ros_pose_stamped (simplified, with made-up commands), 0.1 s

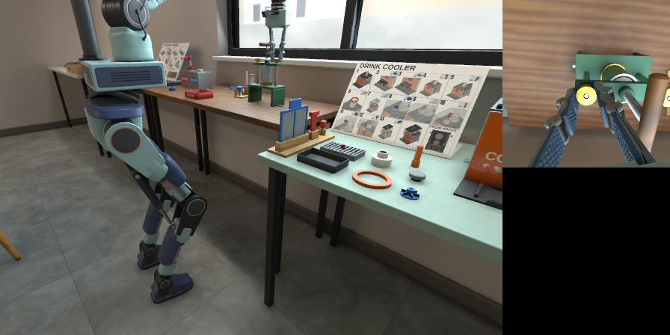R 632 -58 998, 1 0 -100, -42 91 0, 27. Base. Camera -204 -1029 1036, 53 74 -42, 81 -58 0
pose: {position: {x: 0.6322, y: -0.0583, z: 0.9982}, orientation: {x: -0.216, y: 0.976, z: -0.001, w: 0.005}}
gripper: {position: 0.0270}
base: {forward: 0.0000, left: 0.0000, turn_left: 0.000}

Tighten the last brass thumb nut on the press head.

pose: {position: {x: 0.6336, y: -0.0585, z: 0.9972}, orientation: {x: 0.031, y: 1.000, z: 0.001, w: 0.003}}
gripper: {position: 0.0004}
